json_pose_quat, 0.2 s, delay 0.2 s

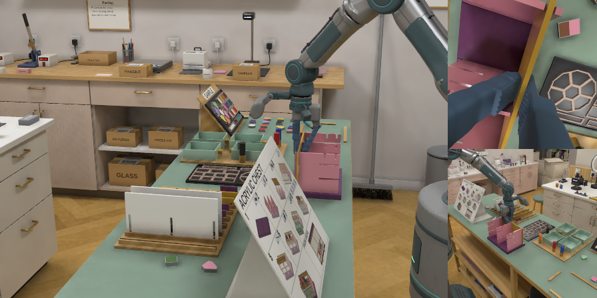R 522 -301 974, 0 0 -100, 99 12 0, 4. Base. Camera 203 1395 1522, 30 -91 -30, -95 -31 -1
{"arm": {"position": [0.522, -0.301, 0.974], "rotation": [0.003, -0.665, -0.747, 0.000], "gripper": 0.004}, "base": [0.000, 0.000, 0.000]}

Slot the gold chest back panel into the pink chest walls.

{"arm": {"rotation": [0.004, -0.664, -0.747, 0.000], "gripper": 0.019}}
